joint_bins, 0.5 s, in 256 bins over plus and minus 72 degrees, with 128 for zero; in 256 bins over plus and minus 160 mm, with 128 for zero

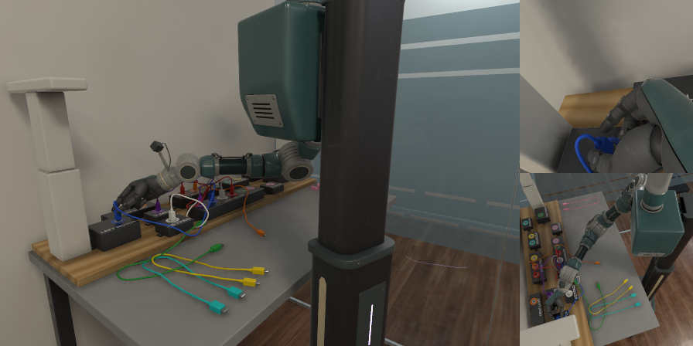R joints 38 3 -73 82 26 -32 84, 452 323 105, -24 80 -55, 97 24 -8, 12, tips 16 28 124, 15 66 125, 6 43 73, -10 40 63, -21 40 56. Torso joints 755. Base. Camera -465 429 402, 83 -51 -23, -53 -85 -1

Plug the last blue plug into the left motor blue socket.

128 128 128 129 127 126 128 35 128 129 128 128 127 129 128 128 128 128 128 131 127 128 130 128 128 128 128
